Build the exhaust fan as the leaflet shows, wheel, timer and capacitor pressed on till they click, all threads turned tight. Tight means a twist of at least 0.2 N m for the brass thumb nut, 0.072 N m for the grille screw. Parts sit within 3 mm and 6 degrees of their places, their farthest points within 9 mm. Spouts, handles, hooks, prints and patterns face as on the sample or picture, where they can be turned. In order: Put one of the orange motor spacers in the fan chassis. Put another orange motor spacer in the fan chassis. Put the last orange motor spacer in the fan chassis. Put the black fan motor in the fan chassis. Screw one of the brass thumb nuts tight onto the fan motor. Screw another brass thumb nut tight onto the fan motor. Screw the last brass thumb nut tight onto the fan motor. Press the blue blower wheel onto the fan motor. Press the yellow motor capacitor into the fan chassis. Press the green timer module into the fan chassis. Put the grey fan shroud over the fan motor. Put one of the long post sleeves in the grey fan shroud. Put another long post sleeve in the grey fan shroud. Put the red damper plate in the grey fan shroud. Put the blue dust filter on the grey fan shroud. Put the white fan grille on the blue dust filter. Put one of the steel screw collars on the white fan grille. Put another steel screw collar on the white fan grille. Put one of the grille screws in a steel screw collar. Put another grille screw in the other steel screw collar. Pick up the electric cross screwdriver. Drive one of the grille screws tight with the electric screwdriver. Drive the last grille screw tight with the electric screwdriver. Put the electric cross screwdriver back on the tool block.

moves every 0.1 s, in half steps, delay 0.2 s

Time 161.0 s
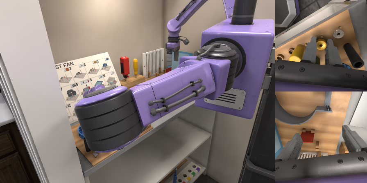C526 R549592533500600500446500416094e603481502 L461627386500600500400500494024e486543312

Re499500502 L544424563e476486530
L563454594500498500500e454490561
L575482612
L581500621
L584508624
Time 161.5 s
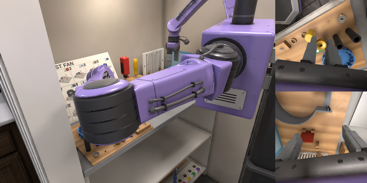C526 R549592533500600500446500416094e602480502 L466612394500600500400500493024e484539314

L587508623e449496631
L587508623e457502636
L586510625501498498500e468504642
L586510625e478504644
L586510625e490502648
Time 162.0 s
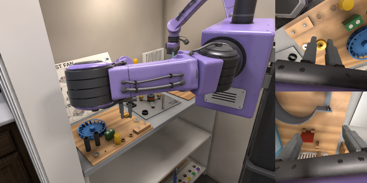C526 R549592533500600500446500416094e602480502 L482612418500600499400500493024e473538338

L586508625e502506646
L586508625e515506648
L584510624e526510643
L576512613503498500500e533510629
L567514599e535514606
